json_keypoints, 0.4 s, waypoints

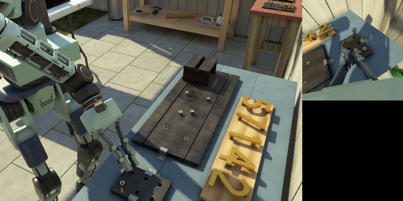R 577 -68 43, 77 -9 -64, -12 -99 0, 12. Base. Camera 940 -419 633, -51 62 -60, 78 63 0
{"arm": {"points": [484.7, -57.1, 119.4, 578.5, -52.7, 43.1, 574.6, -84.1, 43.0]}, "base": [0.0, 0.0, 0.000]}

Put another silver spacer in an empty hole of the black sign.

{"arm": {"points": [490.3, -35.1, 146.8, 583.3, -32.4, 70.5, 581.8, -52.4, 70.5]}, "base": [0.0, 0.1, 0.000]}
